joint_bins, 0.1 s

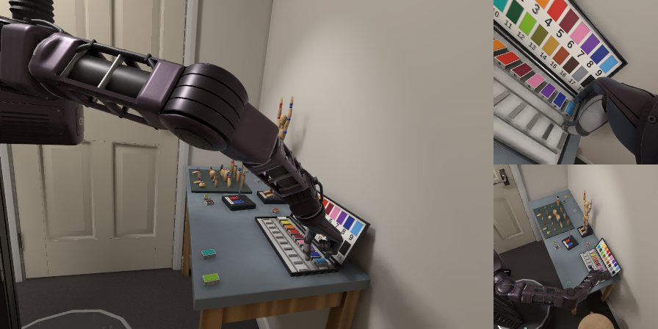R joints 83 51 -117 70 59 -32 61, 603 -358 32, 0 0 -100, 97 -26 0, 25, tips 13 13 104, 12 65 105, 5 36 58, -8 34 51, -18 33 46. Torso joints 591. Base. Camera 177 -667 345, 52 83 -22, 86 -50 12

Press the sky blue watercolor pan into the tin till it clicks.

130 127 122 129 126 131 134 80 128 128 128 128 128 128 128 128 128 127 128 130 128 128 128 128 128 128 128
